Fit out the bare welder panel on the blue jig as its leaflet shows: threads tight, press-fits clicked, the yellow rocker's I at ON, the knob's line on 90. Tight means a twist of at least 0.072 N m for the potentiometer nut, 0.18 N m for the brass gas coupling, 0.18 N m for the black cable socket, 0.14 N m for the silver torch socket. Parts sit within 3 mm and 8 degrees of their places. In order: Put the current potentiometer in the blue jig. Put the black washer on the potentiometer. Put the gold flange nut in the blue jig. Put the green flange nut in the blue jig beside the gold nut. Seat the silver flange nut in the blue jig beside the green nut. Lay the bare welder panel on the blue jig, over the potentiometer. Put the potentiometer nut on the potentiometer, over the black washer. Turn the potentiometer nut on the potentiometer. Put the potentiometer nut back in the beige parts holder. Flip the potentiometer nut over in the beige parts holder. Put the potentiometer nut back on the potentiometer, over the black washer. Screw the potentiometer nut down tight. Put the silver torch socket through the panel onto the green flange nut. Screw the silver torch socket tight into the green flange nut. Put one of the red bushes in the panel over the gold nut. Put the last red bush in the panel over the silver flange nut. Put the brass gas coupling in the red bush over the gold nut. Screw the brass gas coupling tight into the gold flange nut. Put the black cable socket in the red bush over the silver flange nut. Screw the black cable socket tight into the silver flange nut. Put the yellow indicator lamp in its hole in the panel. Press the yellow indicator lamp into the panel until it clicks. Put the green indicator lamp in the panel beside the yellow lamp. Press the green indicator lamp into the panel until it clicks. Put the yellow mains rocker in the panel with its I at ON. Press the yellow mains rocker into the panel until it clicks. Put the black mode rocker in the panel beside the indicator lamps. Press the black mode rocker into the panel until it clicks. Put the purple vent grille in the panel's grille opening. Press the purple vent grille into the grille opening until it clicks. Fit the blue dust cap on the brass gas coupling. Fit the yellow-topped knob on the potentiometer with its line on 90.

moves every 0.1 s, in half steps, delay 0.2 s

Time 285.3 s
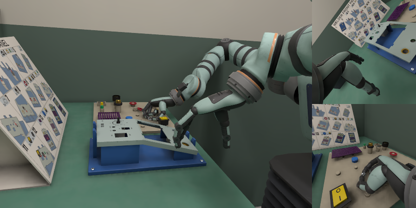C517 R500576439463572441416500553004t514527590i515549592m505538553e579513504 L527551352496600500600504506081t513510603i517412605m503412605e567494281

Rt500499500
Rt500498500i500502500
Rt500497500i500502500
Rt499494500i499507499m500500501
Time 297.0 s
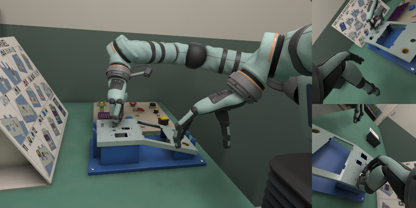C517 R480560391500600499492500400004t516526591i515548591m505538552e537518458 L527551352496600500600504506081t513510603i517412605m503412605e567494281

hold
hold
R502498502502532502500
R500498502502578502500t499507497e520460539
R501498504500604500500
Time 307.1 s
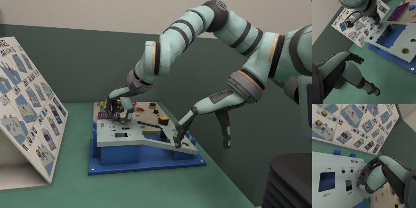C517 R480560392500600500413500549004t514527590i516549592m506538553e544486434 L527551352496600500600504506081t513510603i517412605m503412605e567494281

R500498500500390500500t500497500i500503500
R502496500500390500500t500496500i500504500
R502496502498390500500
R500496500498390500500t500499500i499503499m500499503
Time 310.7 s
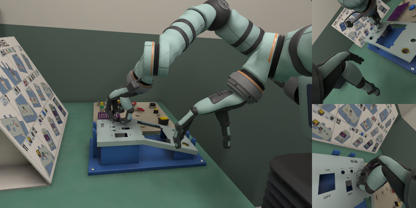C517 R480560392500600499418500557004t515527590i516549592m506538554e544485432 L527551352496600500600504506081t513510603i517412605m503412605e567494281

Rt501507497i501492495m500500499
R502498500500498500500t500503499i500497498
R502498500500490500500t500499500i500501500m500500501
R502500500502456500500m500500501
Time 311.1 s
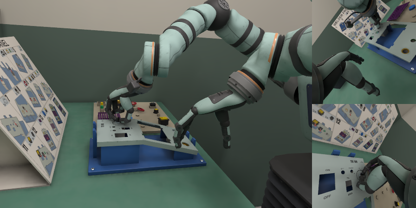C517 R480560392500600500417500557004t515527590i516549592m506538553e544485432 L527551352496600500600504506081t513510603i517412605m503412605e567494281

R500500500502416500500t500497500i500502500
R500498500500396500500t500496500i500503500e496528599
R500496500498390500500t500496500i500503500
R502496500498392500500t500498500
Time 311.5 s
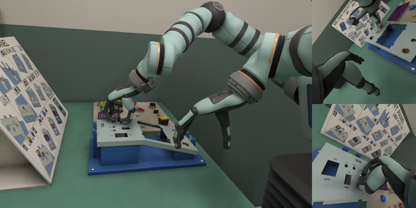C517 R480561392500600501401500516007t515525590i516551592m506538554e544486442 L527551351496600500600504506081t513510603i517412605m503412605e567494281

R500496500500396500500t500501500i499503500m500499503
R500496500500396500500m500500505
R500496500498396500500m500500505
R500496500498394498500m500500505
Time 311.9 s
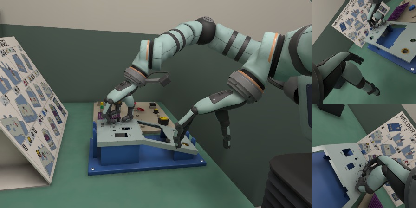C517 R480561391500600501415501448010t515523590i516554592m506537555e543496460 L527551352496600500600504506081t513510603i517412605m503412605e567494281

R502498498498392498500
R504498497496422499500m500499503
R505498497498468498500
hold
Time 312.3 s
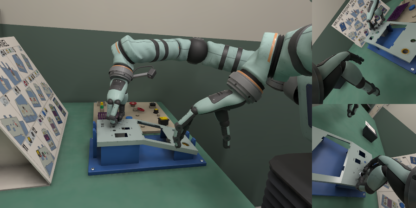C517 R479560391499600501485500401009t515524590i515555592m506537561e539513461 L527551352496600500600504506081t513510603i517412605m503412605e567494281

R504496499500500500500
Ri500498500
Rt500504501i500495500
Ri500495500
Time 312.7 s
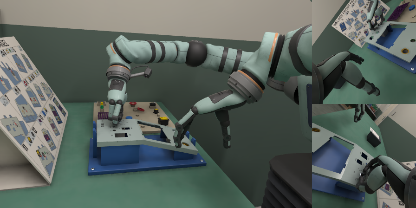C517 R479560391500600500492500400009t515524590i515555592m506536562e537516458 L527551352496600500600504506081t513510603i517412605m503412605e567494281

Rt500504500i501495499
Rt500498500i501494500
Ri500499499
Rt500502498i500497498m500500499
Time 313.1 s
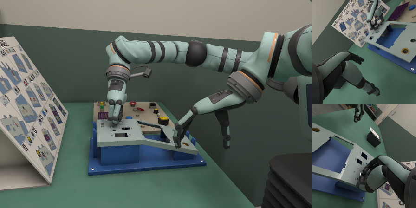C517 R479560391500600500492500400004t515527591i515550592m506536562e537516458 L527551352496600500600504506081t513510603i517412605m503412605e567494281

Rt500505498m500500498
Rt501506498i501496499m500500497
R502496502500534500500i501496498
R502496502500580500500t501506498i501494498m500500497
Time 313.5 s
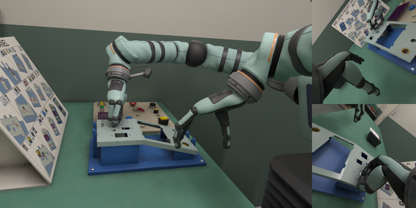C517 R479560391500600500492500400004t515526590i515549591m506536561e537516458 L527551352496600500600504506081t513510603i517412605m503412605e567494281

R503498504500602502500i501494497m500500497
R505498503498608502500t500507497i501493497e520420500
R504498501498610500500
R504498501498610500500t501508497i502492496m500500498
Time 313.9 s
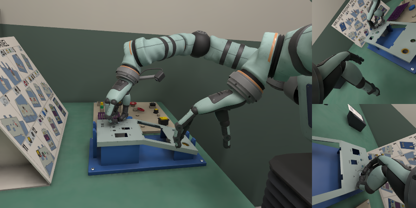C517 R479560392500600501438501422003t515527590i515549592m506536558e541508464 L527551352496600500600504506081t513510603i517412605m503412605e567494281

R504498501500610500500t501509496i501491495m500500498
R504498501500610502500e497454405
R504498499502610502500i501490494m500501498
R504498499502610502500
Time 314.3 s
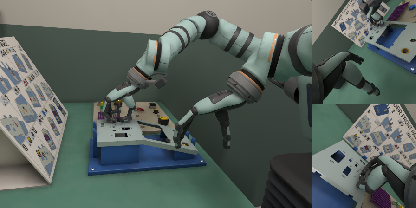C517 R480560392501600499400501494003t515527590i515549592m506536555e543492455 L527551352496600500600504506081t513510603i517412605m503412605e567494281

R504498499502578502500
R504498499502532502500
hold
hold
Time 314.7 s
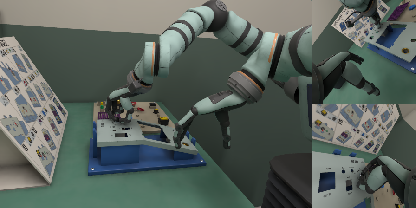C517 R480560392500600500417500556004t514527590i515549592m506537554e544486434 L527551351496600500600504506081t513510603i517412605m503412605e567494281

hold
R502498500500498500500t501508497i502491495m500501499
R502498500500490500500t501504499i501496498m500500499
R500498500500452500500t500499500i500501500m500499500e498504539
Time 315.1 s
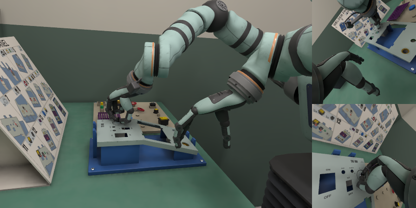C517 R480560392500600500417500556004t515527590i515549592m506537554e544486433 L527551352496600500600504506081t513510603i517412605m503412605e567494281

R500498500500412500500m500499501
R502498500500394500500t500497500i500502500
R500498500500392500500t500497500i500502500
R500498500500392500500t500496500i500503500
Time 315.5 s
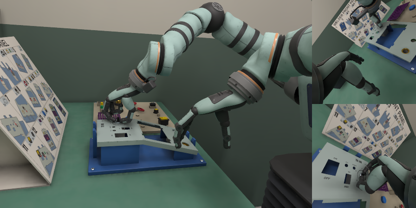C517 R480560392500600500401500514005t515526590i515551592m506537554e544487443 L527551352496600500600504506081t513510603i517412605m503412605e567494281

R500496500498394500500i499503500
R500496500498394500500t499500500
R500498500498392500500t500501500i499502500m500500501
R500498500498392500500m500500504
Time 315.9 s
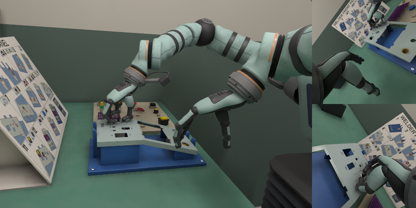C517 R480561391500600501422501438010t515523590i515554592m506537554e543498461 L527551352496600500600504506081t513510603i517412605m503412605e567494281

R502498500498396498500m500500505
R504498497498430498500
Rm500500503
R506496499498496500500
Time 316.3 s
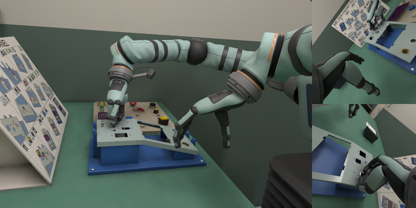C517 R479561391500600500487500401009t515524590i514555592m506537558e538514460 L527551352496600500600504506081t513510603i517412605m503412605e567494281

hold
R502498502500500500500
Rm500500501
Rt500502501i500497500m499500502
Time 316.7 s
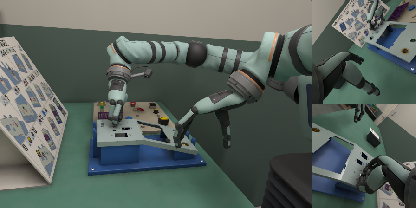C517 R480560391500600499492499400009t515524590i514555592m506537560e537517459 L527551352496600500600504506081t513510603i517412605m503412605e567494281

R504496499t500504501i501495500
Rt500504500i501495500
Rt500499500i501495500m500500501
Ri500495500
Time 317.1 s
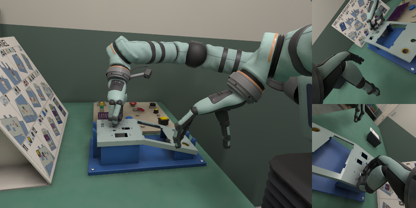C517 R479561391500600500492500400006t515526591i515552592m505537562e537517458 L527551352496600500600504506081t513510603i517412605m503412605e567494281

Rt500499499i500498499
Rt500505498i500497497m500500499
Rt501509496i501494496m500500497
R502496502500504500500t501510496i501493496
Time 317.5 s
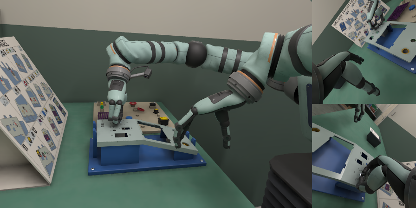C517 R479560391500600500492500400006t514524590i515549592m505536562e537517458 L527551352496600500600504506081t513510603i517412605m503412605e567494281

R502498502502542500500i502491496m500500497e510476518
R502498502502586500500t501509496m500500497
R503498504500604500500
R502498502498604502500i501491495m500500497e521418494
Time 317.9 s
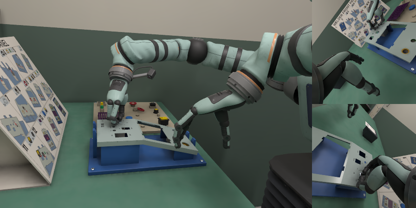C517 R479561391500600501470501405004t515526590i516549592m505537559e539514461 L527551352496600500600504506081t513510603i517412605m503412605e567494281

R504498501498604502500
R504498501498604500500
R504498501500606500500t501509497m500500498
R504498501500610502500e500452402
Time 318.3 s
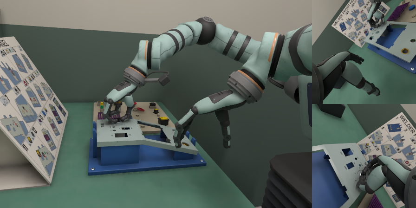C517 R479561392501600500411501455004t515527590i515549592m505537556e543496461 L527551352496600500600504506081t513510603i517412605m503412605e567494281

R504498501502612502500
R504498501502610502500m500501498
R504498499502576502500
R502498500502532502500
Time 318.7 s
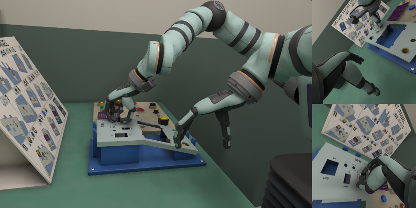C517 R480561392501600499406501535003t515527590i515549592m505537554e544486442 L527551352496600500600504506081t513510603i517412605m503412605e567494281

R502498502
hold
hold
Rt501507497
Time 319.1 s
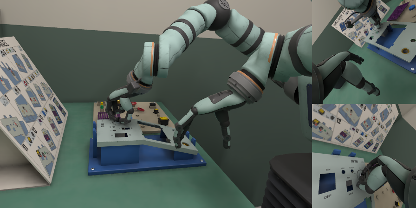C517 R480561392500600500417500556004t515527590i515549592m505538553e544485432 L527551352496600500600504506081t513510603i517412605m503412605e567494281

R502498500500490500500t500503499i501496498
R500498500500450500500t500499500i500501500
R500500500500412500500
R500498500500394500500t500498500i500502500
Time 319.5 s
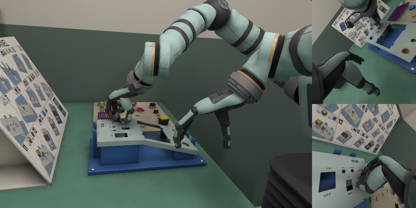C517 R480560392500600500413500549004t515527590i515549592m505538553e544485433 L527551352496600500600504506081t513510603i517412605m503412605e567494281

R500498500500390500500t500497500i500502500
R502498500498392500500t500496500i500503500
R502498500498396500500i499503500
R500498500498396500500t500499500i499503500
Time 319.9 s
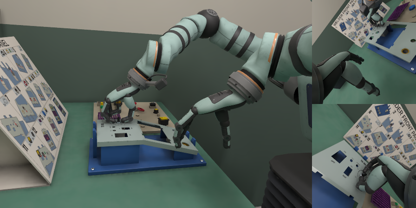C517 R480561392501600501402501483007t515525590i515551592m505538553e544491453 L527551352496600500600504506081t513510603i517412605m503412605e567494281

R500498500498396500500t500501500
R500498500498394500500
R502496498498394500500
R504498497496428499500i500500501
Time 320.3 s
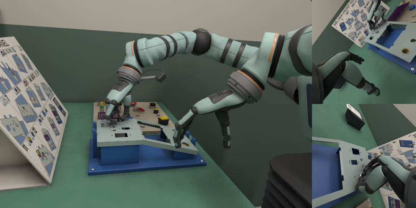C517 R479561392500600502451501413010t515523590i515554592m505538553e541506464 L527551352496600500600504506081t513510603i517412605m503412605e567494281

R505498497498470498500i500501500m500499503
Rm500499504
Rm500499504
Rt500501501i500498500m500500508
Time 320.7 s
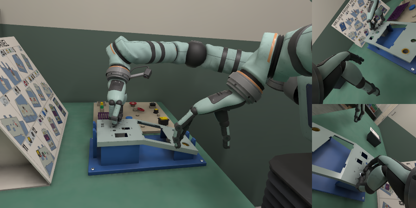C517 R479561391500600500492500400010t515524590i515554592m505537553e537516458 L527551352496600500600504506081t513510603i517412605m503412605e567494281

Rt500504501i501495500
hold
Rt500504500i501495500
Rt500498500i500495500
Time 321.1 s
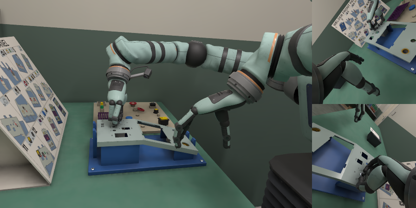C517 R479561391500600500493500400006t515525591i515553592m505536562e537516458 L527551352496600500600504506081t513510603i517412605m503412605e567494281

Rt500498499i500499499
Rt500502498i500497498m500500499
Rt501508496i501495496m500500497
R502498500500504500500t501507498i501495498
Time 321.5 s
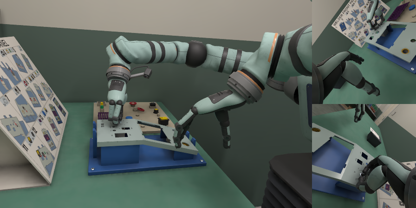C517 R479561391500600500493500400006t515524591i515549592m505537563e537516458 L527551352496600500600504506081t513510603i517412605m503412605e567494281

R502496502500538500500i501494498m500500497
R502496502500582500500t500506498i501494497m500500497
R503498504500604502500t500507497i501493496
R503498504500608502500t500508497i501492496m500500497e520418496
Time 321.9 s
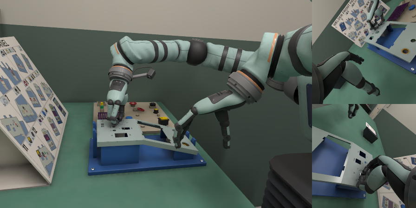C517 R479561391500600501472501404004t515527590i515549592m505537559e538515460 L527551352496600500600504506081t513510603i517412605m503412605e567494281

R504498501498610500500i502491495
R504498501498610500500m500500497
R504498501500610502500
R504500501500610502500m500500498e496454401
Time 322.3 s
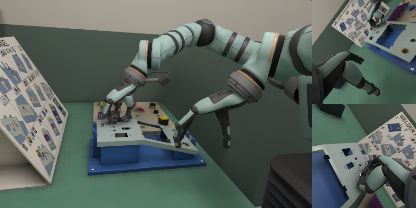C517 R479561392501600500410501455004t515527590i515550592m505537556e543498461 L527551352496600500600504506081t513510603i517412605m503412605e567494281

R504498499500610502500
R504498499502608502500
R504498499502574502500m500501499
R502498500502530502500
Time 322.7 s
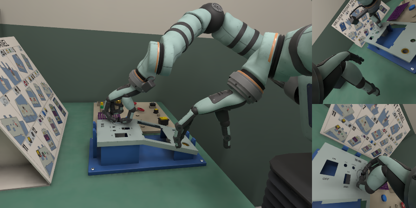C517 R480561392500600499407501536004t515527590i516549592m505537554e543487443 L527551352496600500600504506081t513510603i517412605m503412605e567494281

hold
hold
R502498500500498500500t501507497i501492495
R502498500500488500500t500503499i500497498
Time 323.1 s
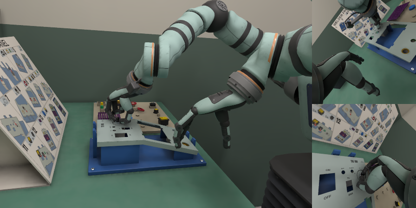C517 R480561392500600500418500557004t515527590i516549592m505538553e544486433 L527551352496600500600504506081t513510603i517412605m503412605e567494281

R502500500500450500500t500499500i500501500
R500500500500412500500
R500498502500396500500t500497500i500502500
R500498502500392500500t500497500i500502500e500540592
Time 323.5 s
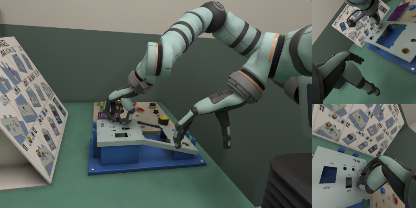C517 R480561392500600500409500542004t515527590i515550592m505538553e543487438 L527551351496600500600504506081t513510603i517412605m503412605e567494281

R500498500500392500500t500497500i500503500
R502498498500394500500
R500498498498394500500t500500501i500503501
R500498500498392500500t500501500
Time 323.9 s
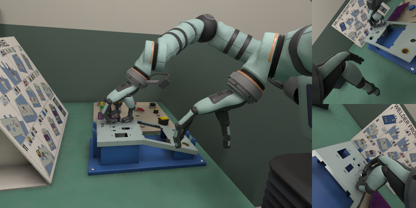C517 R480561392501600501407501463008t515524590i516552591m505538553e543494458 L527551352496600500600504506081t513510603i517412605m503412605e567495281

R500498500498392500500
R504498497498396498500
R504498497498430498500
R504498499
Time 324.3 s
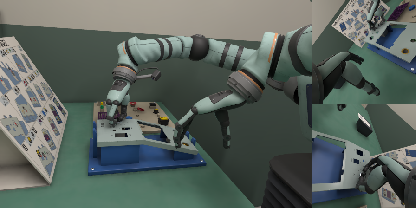C517 R479561391499600501472501404009t515524590i516554592m505538553e540511463 L527551352496600500600504506081t513510603i517412605m503412605e567494281

hold
Ri500500501
hold
R502498500500498500500i500499500
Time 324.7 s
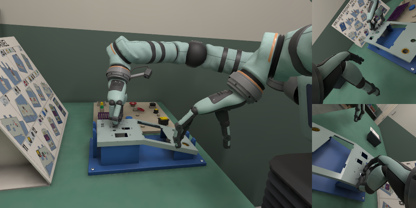C517 R479561391500600500492500400009t515524590i516555592m505538553e537516458 L527551352496600500600504506081t513510603i517412605m503412605e567494281

Rt500504501i500495500m500499509
Ri500494500
hold
R504498499t500498500i500495500m500500503
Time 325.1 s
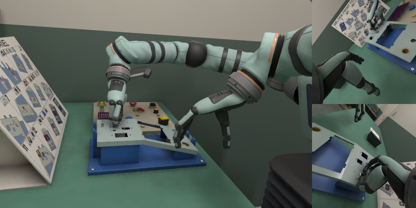C517 R479561391500600500493500400008t515525590i516553592m505537555e537517458 L527551352496600500600504506081t513510603i517412605m503412605e567494281

Rt500501498i500497498
Rt500503498i500496497m500500498
R502500502500522500500t501505498
R500498502500566500500m500500497e517464531
